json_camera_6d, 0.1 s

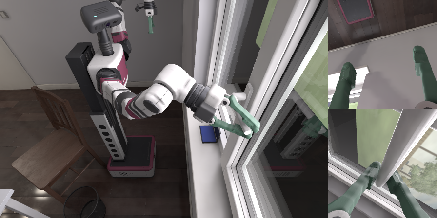R 192 44 382, 84 53 -15, 30 -67 -68, 8. L -81 -528 1114, 5 71 71, 2 -71 71, 100. Camera 1675, -6 -71 -70
{"right": {"position": [0.192, 0.044, 0.382], "rotation": [0.459, -0.523, 0.719, 0.303, -0.668, -0.679], "gripper": 0.008}, "left": {"position": [-0.081, -0.528, 1.114], "rotation": [-0.999, 0.017, 0.051, 0.024, -0.707, 0.707], "gripper": 0.100}}

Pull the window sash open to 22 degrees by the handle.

{"right": {"position": [0.185, 0.040, 0.381], "rotation": [0.476, -0.517, 0.712, 0.303, -0.663, -0.684], "gripper": 0.001}, "left": {"position": [-0.088, -0.530, 1.114], "rotation": [-0.998, 0.020, 0.060, 0.028, -0.706, 0.708], "gripper": 0.100}}
